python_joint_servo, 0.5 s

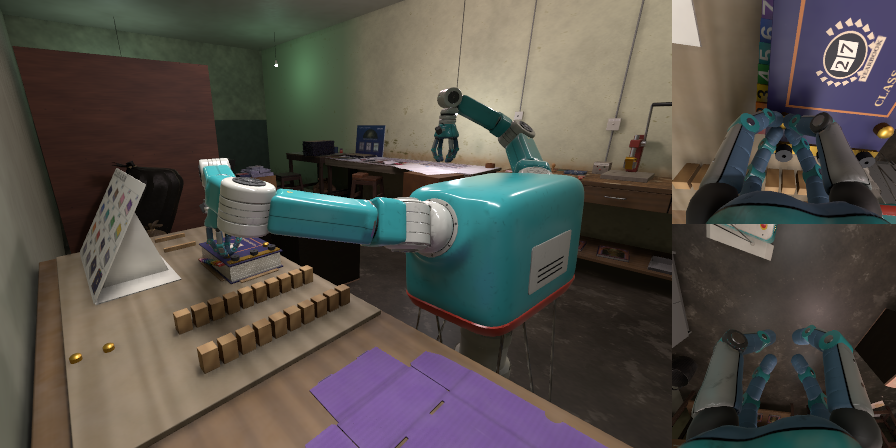R joints 110 76 -61 101 121 -115 86, 387 -293 274, 0 -1 -100, 89 -46 0, 28, tips 0 -21 123, 21 0 123, 0 21 124, -21 0 123. L joints 75 91 -64 85 -78 93 -20, 462 527 82, 2 -1 -100, 84 -54 2, 5, tips 0 8 121, 10 0 123, 0 -11 123, -10 0 123. Torso joints 328. Base. Camera -369 755 410, 78 -56 -30, -59 -81 -1
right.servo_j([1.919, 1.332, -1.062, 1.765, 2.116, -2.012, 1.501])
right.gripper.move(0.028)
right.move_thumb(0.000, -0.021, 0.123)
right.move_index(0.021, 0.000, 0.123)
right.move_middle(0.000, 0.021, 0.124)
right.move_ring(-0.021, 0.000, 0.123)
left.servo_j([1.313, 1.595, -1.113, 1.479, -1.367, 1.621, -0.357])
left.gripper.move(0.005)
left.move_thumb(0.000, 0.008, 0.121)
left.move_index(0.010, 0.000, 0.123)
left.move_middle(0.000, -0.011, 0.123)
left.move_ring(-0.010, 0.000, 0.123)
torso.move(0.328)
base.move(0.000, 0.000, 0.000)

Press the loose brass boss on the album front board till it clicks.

right.servo_j([1.921, 1.331, -1.062, 1.763, 2.116, -2.014, 1.501])
right.move_thumb(0.000, -0.020, 0.123)
right.move_middle(0.000, 0.020, 0.124)
left.servo_j([1.316, 1.593, -1.113, 1.479, -1.366, 1.634, -0.356])
left.gripper.move(0.021)
left.move_thumb(0.000, 0.018, 0.123)
left.move_index(0.018, 0.000, 0.123)
left.move_middle(0.000, -0.018, 0.123)
left.move_ring(-0.018, 0.000, 0.123)
